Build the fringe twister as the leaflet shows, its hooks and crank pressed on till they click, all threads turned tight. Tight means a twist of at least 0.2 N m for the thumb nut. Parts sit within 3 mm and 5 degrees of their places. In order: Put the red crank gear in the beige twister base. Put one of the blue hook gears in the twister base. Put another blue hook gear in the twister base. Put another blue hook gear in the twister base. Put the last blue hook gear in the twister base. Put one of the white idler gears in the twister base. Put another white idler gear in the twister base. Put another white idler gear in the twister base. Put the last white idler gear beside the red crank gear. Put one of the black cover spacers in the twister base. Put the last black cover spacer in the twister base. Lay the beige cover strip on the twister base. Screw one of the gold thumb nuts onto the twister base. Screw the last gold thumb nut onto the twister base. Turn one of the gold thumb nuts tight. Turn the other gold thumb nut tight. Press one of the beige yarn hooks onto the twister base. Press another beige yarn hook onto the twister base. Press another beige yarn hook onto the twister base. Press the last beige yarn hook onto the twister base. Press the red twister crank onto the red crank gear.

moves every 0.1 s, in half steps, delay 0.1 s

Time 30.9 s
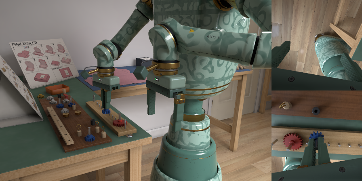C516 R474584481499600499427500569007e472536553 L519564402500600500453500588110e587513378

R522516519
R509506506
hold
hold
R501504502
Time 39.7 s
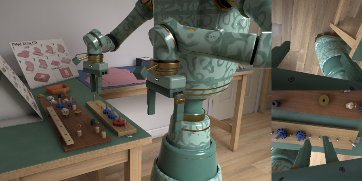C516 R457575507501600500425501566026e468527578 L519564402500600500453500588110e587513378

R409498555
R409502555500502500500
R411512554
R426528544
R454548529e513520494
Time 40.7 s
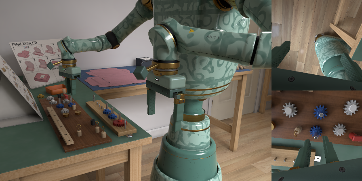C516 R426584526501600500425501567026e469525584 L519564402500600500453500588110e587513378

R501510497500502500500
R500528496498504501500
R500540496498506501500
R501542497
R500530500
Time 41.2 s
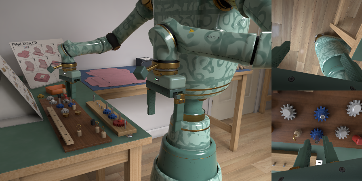C516 R426589525501600499427501568026e470527582 L519564402500600500453500588110e587513378

R500514500
hold
hold
hold
R501500502500500500474
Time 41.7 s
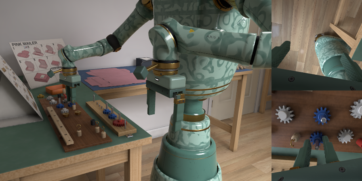C516 R426593524501600499428501569026e471529581 L519564402500600500453500588110e587513378

hold
hold
hold
R500486500
R502466499
R511442495
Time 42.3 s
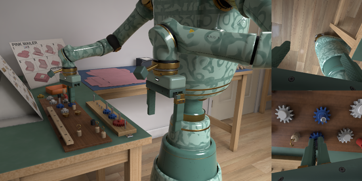C516 R426592525501600499428501569007e471529581 L519564402500600500453500588110e587513378

R530426491
R555432482500498500500
R578460474
R596486468501496497500
R601498464
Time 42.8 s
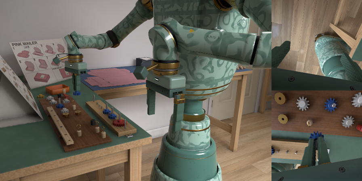C516 R437577521499600499427500568007e469524586 L519564402500600500453500588110e587513378

R601506464502496499500e517524489
R599516466e523532483
R580532473
R551548484499498498500
R523546492
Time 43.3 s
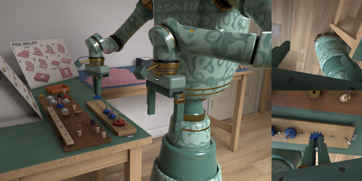C516 R461580512500600500425500567007e474530583 L520564402500600500453500588110e587513378

R508524497
hold
hold
R501500502
R501502502
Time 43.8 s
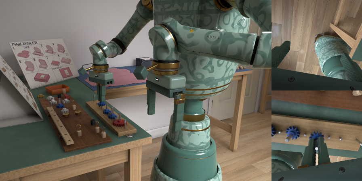C516 R464586511501600499425501566007e477533583 L519564402500600500453500588110e587513378

R499504503
R499508503501500502500
R501512502
R502514499
R500516500
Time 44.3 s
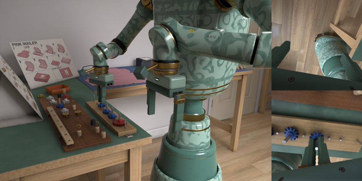C516 R464589511500600500425500566007e478533583 L519564402500600500453500588110e587513378

R500512500
R501506502
hold
hold
hold
R500500500502500499519
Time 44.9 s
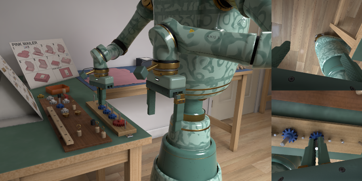C516 R464591511500600499425500566007e478534583 L519564402500600500453500588110e587513378

hold
hold
hold
R500484500
R498458501
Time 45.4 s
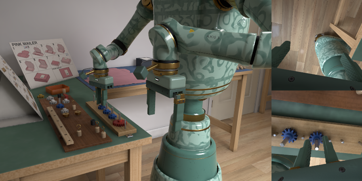C516 R464591511501600500425500566026e478534582 L519564402500600500453500588110e587513378

R479436504498498501500
R450428508500496500500
R419442511500492500500
R398472515499488498500e474478493
R388492517499486498500e481490486
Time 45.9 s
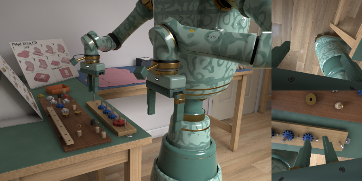C516 R452576513500600500422500563026e471527583 L519564402500600500453500588110e587512378

R386498518500486500500e482492479
R385500516501488502500
R388504517500488500500
R404520516500490500500
R433544510499492503500
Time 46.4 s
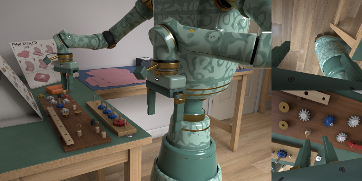C516 R422577518502600500415502553026e465524577 L519564402500600500453500588110e587513378

R464548506
R486526504
R498506501
hold
hold
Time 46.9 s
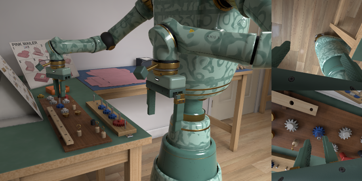C516 R415584519501600500414501551026e464525572 L519564402500600500453500588110e587513378

R496518500500498500500
R492536503
R495544503500498500500
R498538501
R501522502
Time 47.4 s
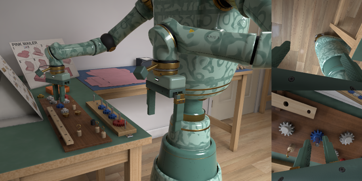C516 R414591520501600500413501550026e465527570 L519564402500600500453500588110e587513378

R500506500
hold
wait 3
R501500502500500500474
hold
hold
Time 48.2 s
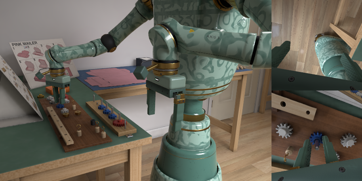C516 R414593520500600500413500550024e466528569 L519564402500600500453500588110e587513378

hold
R500486500
R502462499
R515442502500502500500
R539430506500504500500
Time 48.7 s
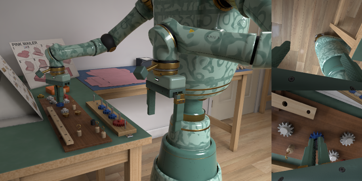C516 R414590519500600500413500550007e465527570 L519564402500600500453500588110e587513378

R566442510500508500500
R588466512502512499500
R604490515501514497500
R607500515501514497500e533504552
R608506514501514497500
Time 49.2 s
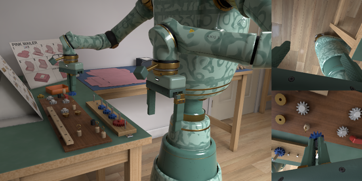C516 R432578522499600500418499557007e469524584 L519564402500600500453500588110e587513378

R606512513501514497500
R590526511501512497500
R560544509501508497500
R532544506
R511524502500502500500
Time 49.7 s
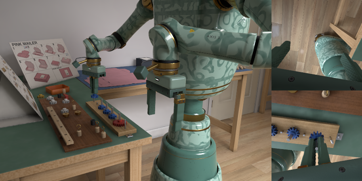C516 R455583524501600500424500565007e477526593 L520564402500600500453500588110e587513378

hold
hold
R503502501500502500500
R503506501
R503510501
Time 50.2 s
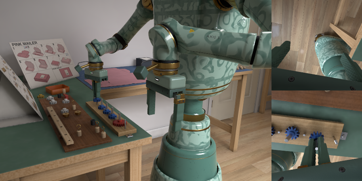C516 R457586525501600500425500566007e479528593 L519564402500600500453500588110e587513378

R500514500
R500516500
R501516502
R501510502
hold
